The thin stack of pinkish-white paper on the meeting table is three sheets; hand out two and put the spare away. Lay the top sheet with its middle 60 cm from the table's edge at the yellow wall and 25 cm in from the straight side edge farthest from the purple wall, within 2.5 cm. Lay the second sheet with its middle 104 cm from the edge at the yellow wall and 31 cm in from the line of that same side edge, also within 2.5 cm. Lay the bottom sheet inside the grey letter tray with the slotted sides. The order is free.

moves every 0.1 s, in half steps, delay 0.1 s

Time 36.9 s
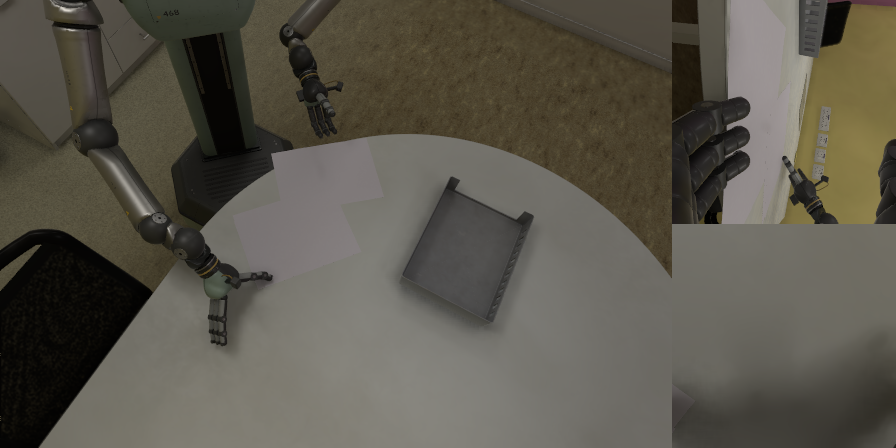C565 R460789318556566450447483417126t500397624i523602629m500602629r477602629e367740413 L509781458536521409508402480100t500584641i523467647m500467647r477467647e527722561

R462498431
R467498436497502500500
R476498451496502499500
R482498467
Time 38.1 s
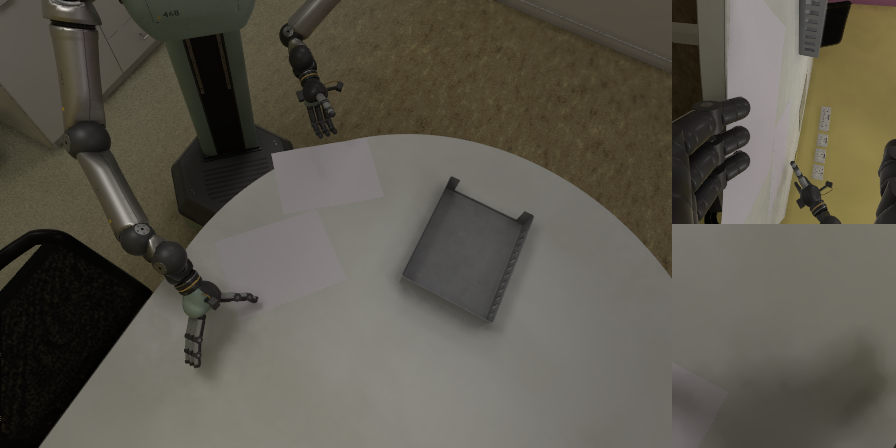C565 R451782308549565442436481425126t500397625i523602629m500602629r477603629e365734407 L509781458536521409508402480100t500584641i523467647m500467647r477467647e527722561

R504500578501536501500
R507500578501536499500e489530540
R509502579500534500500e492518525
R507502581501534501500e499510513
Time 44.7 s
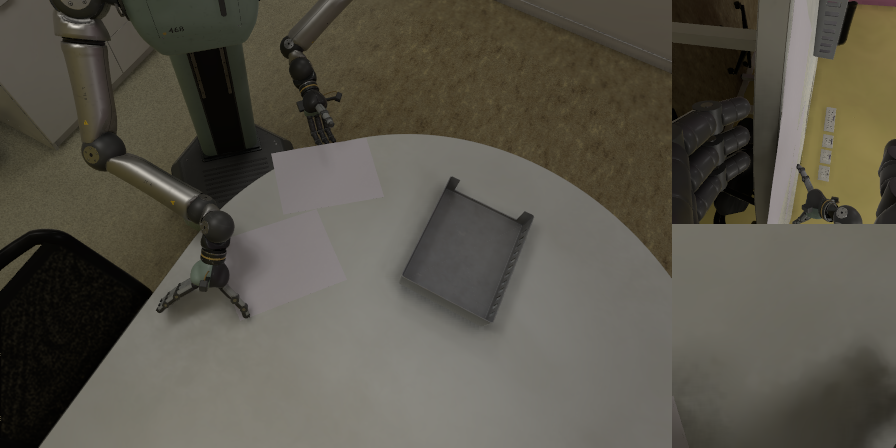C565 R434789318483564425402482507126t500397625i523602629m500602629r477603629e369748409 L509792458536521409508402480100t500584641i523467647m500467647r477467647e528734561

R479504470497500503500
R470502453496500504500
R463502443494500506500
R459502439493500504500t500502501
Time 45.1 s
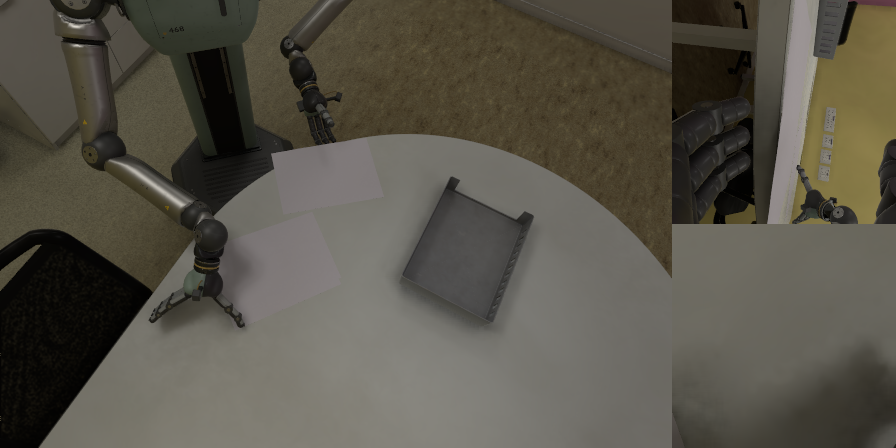C565 R429789309483562423402482507126t500396624i523602629m500602629r477603629e370748409 L509793458536521409508402480100t500584641i523467647m500467647r477467647e528734561

R459502436493502504500
R459500436493502504500
R460500438493500504500t500501501e507480482
R460500438494500506500t500501501e508476480
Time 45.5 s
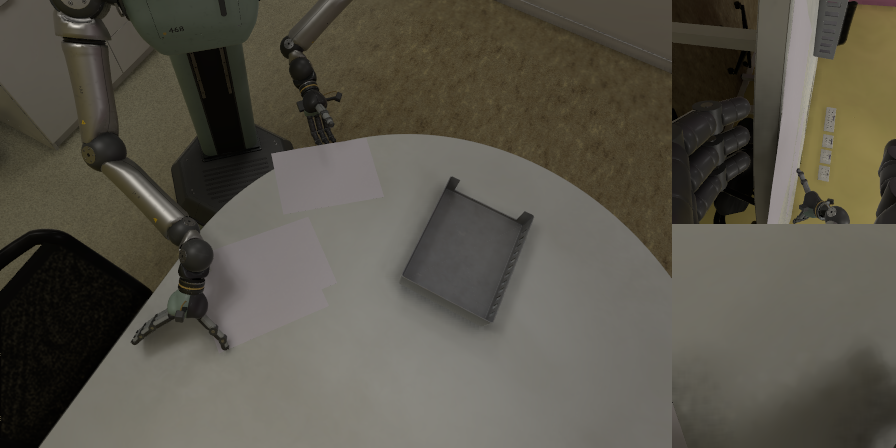C565 R422789297483558421402482508126t500397625i523602629m500602629r477603629e371746407 L509793458536521409508402480100t500584641i523467647m500467647r477467647e528734561

R458500438494500506500
R460500438493500504500
R460500438493502504500
R459500439493502504500
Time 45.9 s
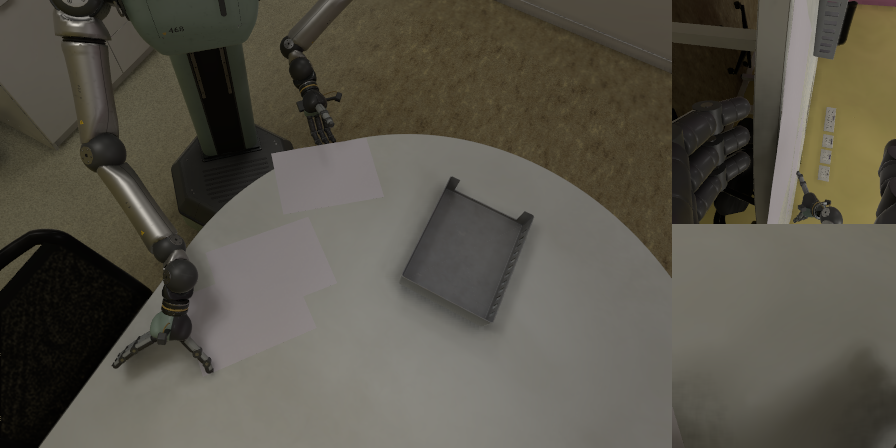C565 R414788283482554418402481509126t500397624i523602629m500602629r477603629e373742403 L509792458536521409508402480100t500584641i523467647m500467647r477467647e528734561

R465500445493500504500
R470500456494500506500
R477500469
R484502484
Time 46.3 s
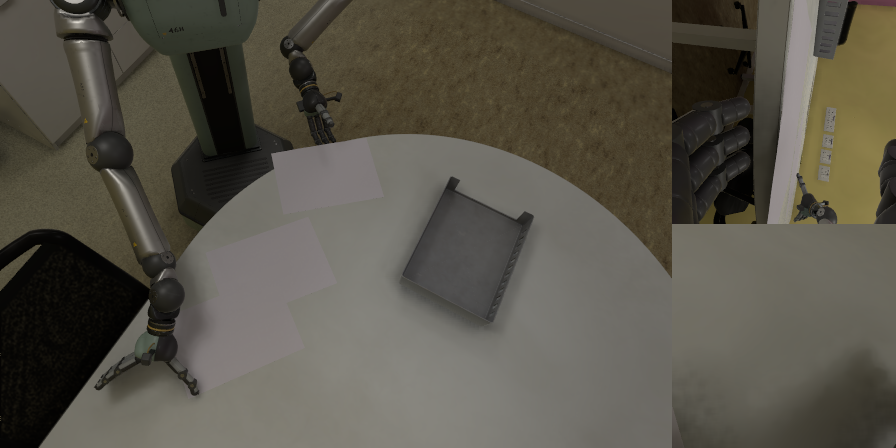C565 R408788272481551416402480510126t500397624i523602629m500602629r477603629e380734399 L509792458536521409508402480100t500584641i523467647m500467647r477467647e527734561

R493498499t500502502
R496480504
R500462508
R517462531501500501500t500501500e455522509
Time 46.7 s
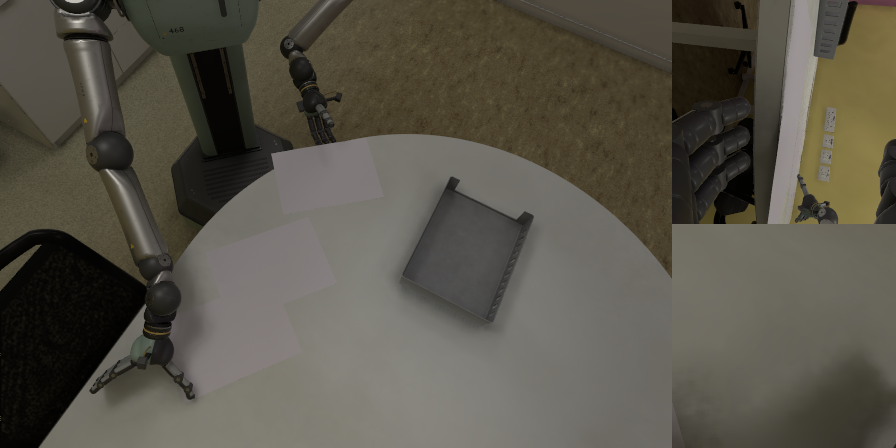C565 R407785270481551416403479510126t500398626i523602629m500602629r477603629e381732398 L509793458536521409508402480100t500584641i523467647m500467647r477467647e527734561

R533478561504500499500t500499499e452534517
R543494579508500497500
R548502588510500499500
R550506589510502499500
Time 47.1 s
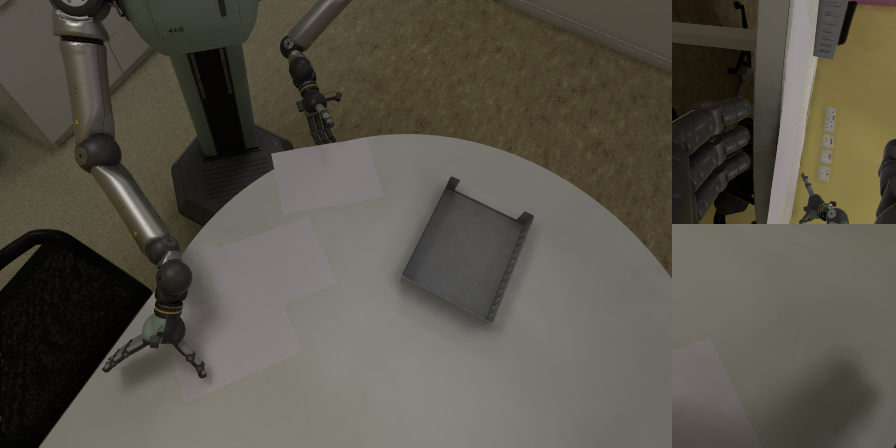C565 R414782284481555418402480509126t500398625i523602629m500602629r477603629e371739402 L509792458536521409508402480100t500584641i523467647m500467647r477467647e528734561

R547506586508502497500
R545504582508500497500
R537504571508500497500e494510508
R521502541506500500500
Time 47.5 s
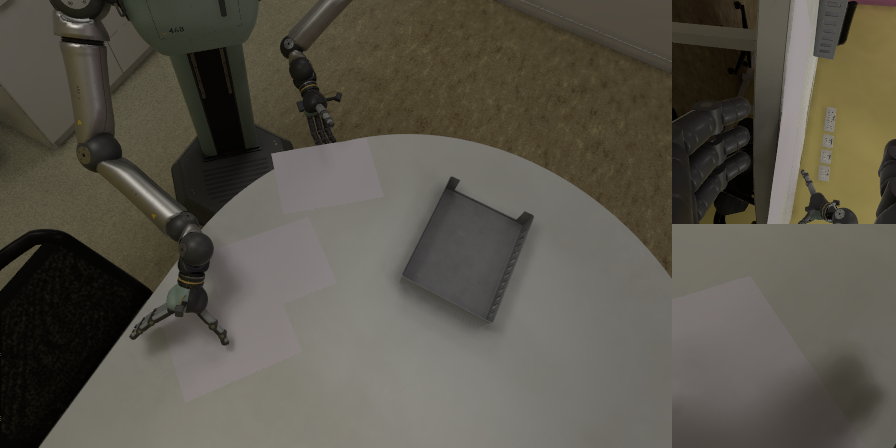C565 R425783302482560422402481508126t500398625i523602629m500602629r477603629e368745406 L509793458536521409508402480100t500584641i523467647m500467647r477467647e527734561

R506500514
hold
hold
R497508500
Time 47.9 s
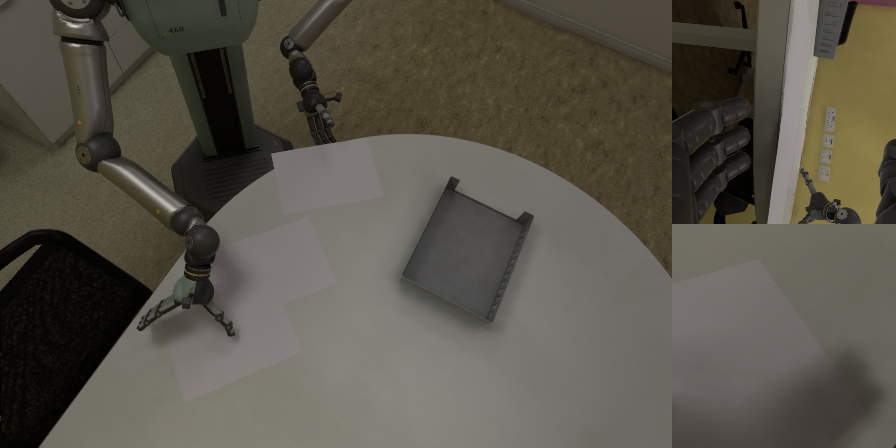C565 R427784306482561423402480507126t500398625i523602629m500602629r477603629e368745407 L509793458536521409508402480100t500584641i523467647m500467647r477467647e527734561

R494516500
R496516501
R497514500
R499512501
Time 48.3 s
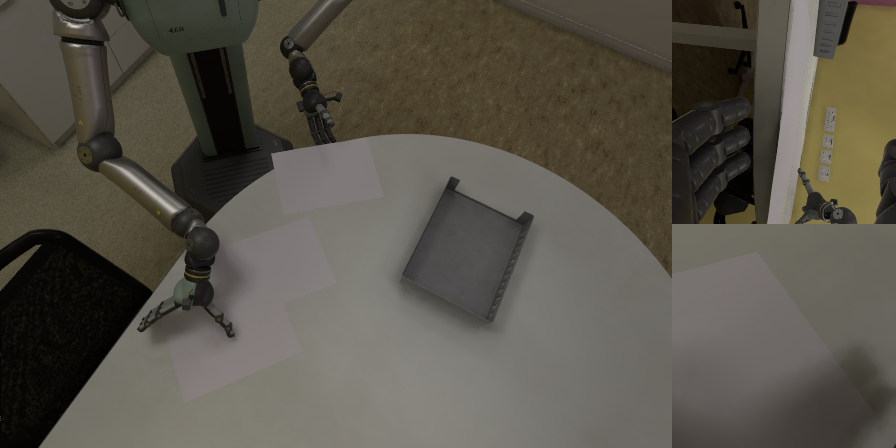C565 R426787306482562423402480507126t500398625i523602629m500602629r477603629e368746407 L509793458536521409508402480100t500584641i523467647m500467647r477467647e527734561

R499510501
hold
R497506500
R491504486499500501500
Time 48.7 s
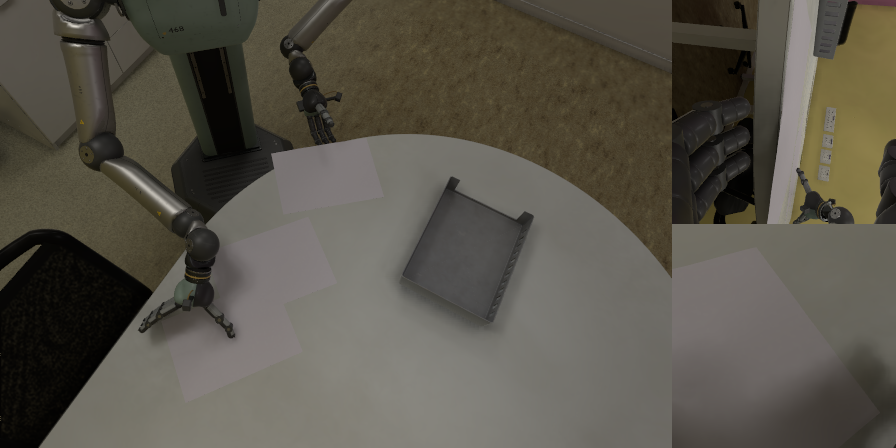C565 R426788306482561423402482508126t500397625i523602629m500602629r477603629e369747408 L509792458536521409508402480100t500584641i523467647m500467647r477467647e527734561

R484504470497500503500
R476502453493500504500
R472502443493500504500
R470500436493502504500
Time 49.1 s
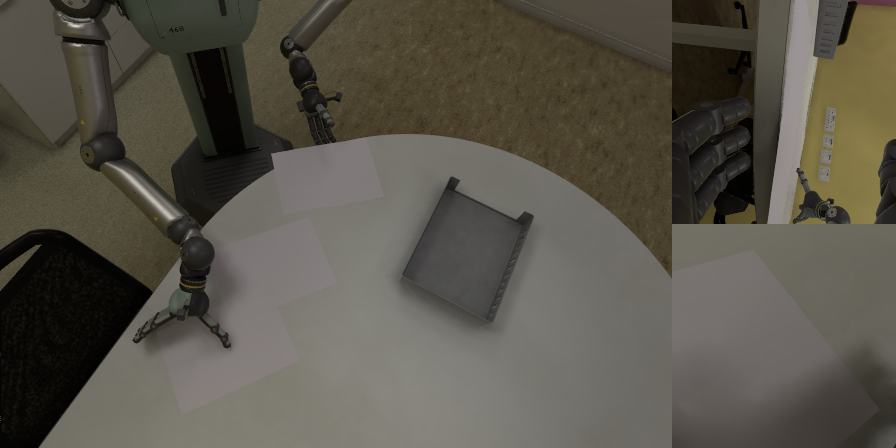C565 R423789298483559421402482508126t500397624i523602629m500602629r477603629e370746407 L509793458536521409508402480100t500584641i523467647m500467647r477467647e527734561

R467500434492502506500
R466500432492500506500t500501501
R467500434492500506500e534462475
R470500436492500506500
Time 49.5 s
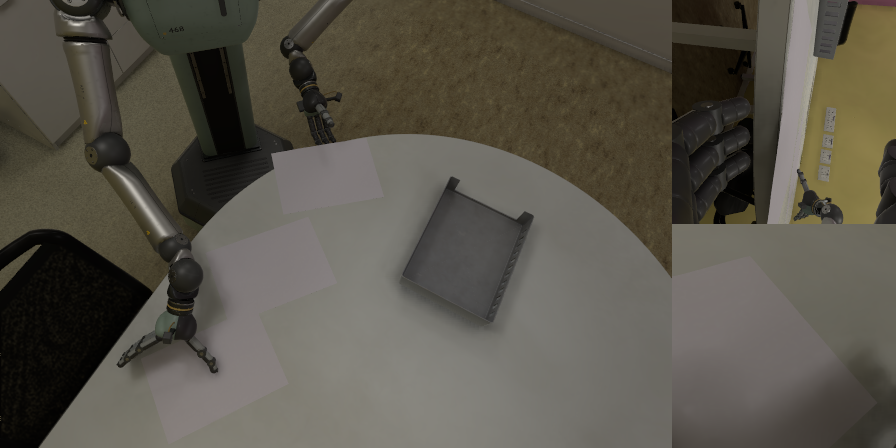C565 R417788283482554418402481509126t500397624i523602629m500602629r477603629e375741403 L509793458536521409508402480100t500584641i523467647m500467647r477467647e527734561

R470500442492500506500
R479502456t500502501
R482500470496502504500
R487500487
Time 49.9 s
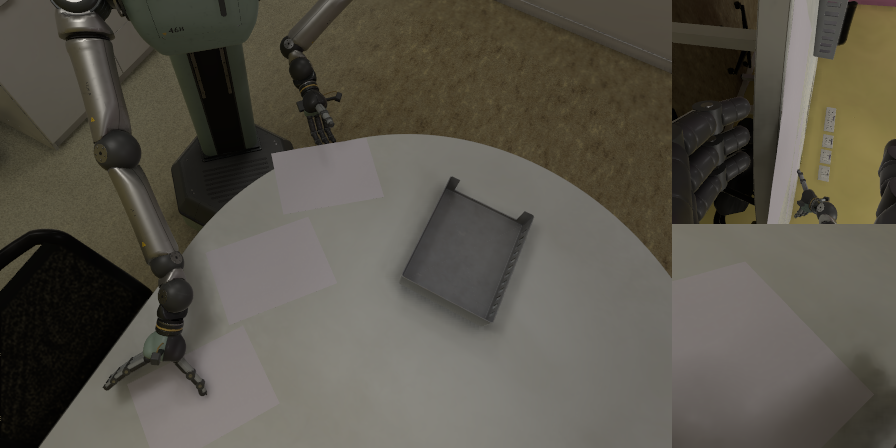C565 R413788271481549415402480510126t500397625i523602629m500602629r477603629e386732398 L509792458536521409508402480100t500584641i523467647m500467647r477467647e527734561

R493498499t500501501
R496480504
R499460510500500503500
R510462530503492503500t500499500
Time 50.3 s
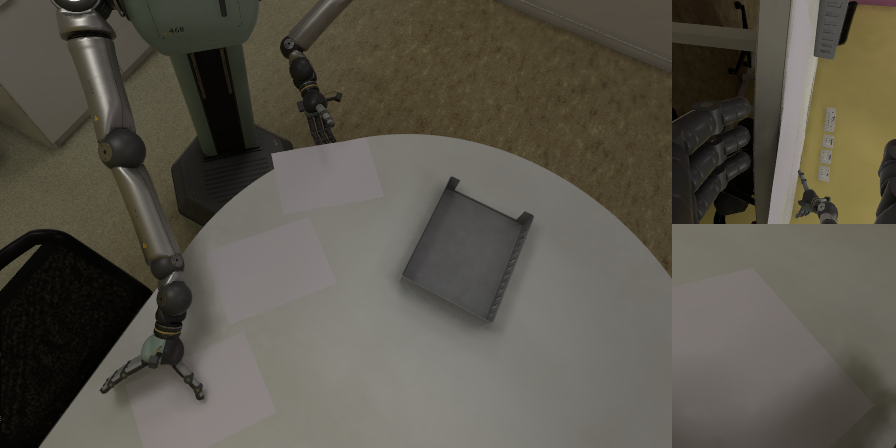C565 R412785270480549415403479511126t500398625i523602629m500602629r477603629e389729398 L509793458536521409508402480100t500584641i523467647m500467647r477467647e527734561

R524476549507486501500
R534488565507482501500
R541494572507478501500
R544502575508476500500
